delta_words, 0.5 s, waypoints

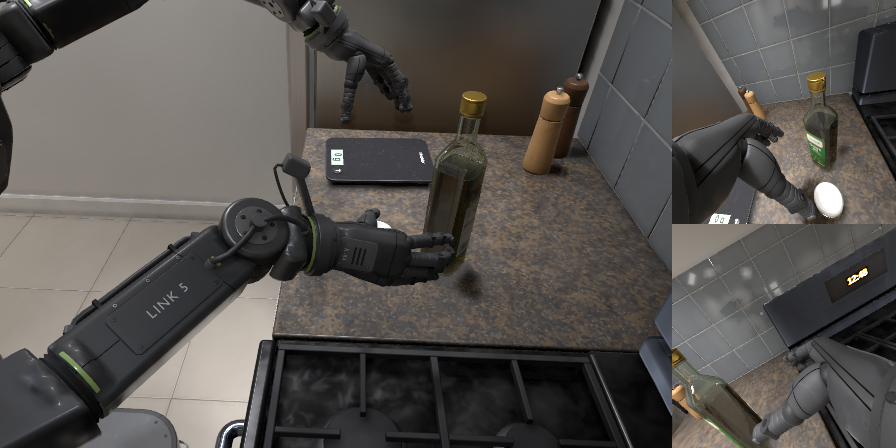R 96 382 474, 53 34 77, 82 0 -57, 81, tips 13 -10 103, 18 86 105, 4 89 105, -10 90 103, -23 88 86. L 65 328 673, 17 92 -36, -90 -1 -45, 81, tips 13 11 103, 17 -89 104, 3 -89 105, -10 -90 102, -23 -86 87. Camera 570, 1 62 78, 100 -2 0

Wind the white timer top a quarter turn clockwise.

R left 27 up 10 near 51 ccw 1t500500500i500503498m500500500r500500500l500500500 L right 4 down 100 near 42 tipaway 18 ccw 1 tipleft 9t500500500m500500500r500500500l499498499
